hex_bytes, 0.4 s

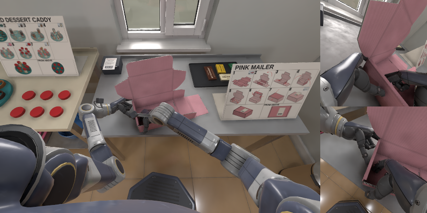R -87 640 303, -29 92 -26, -22 20 95, 68, tips 14 5 125, 24 89 125, 7 88 126, -9 40 66, -21 39 60. L -128 619 390, 89 42 -19, -18 -6 -98, 96, tips 17 9 122, 24 -107 124, 6 -106 126, -10 -40 66, -22 -39 60. Base. Head 10 57. Camera 1429, 0 84 55, 100 0 0

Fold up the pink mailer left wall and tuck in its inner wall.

8008008008008008004CA80C7FC8038008008008008008008008008008008008008057FD80C8008008001E780B8118007F2839806800800800800800800800800800800800800800800
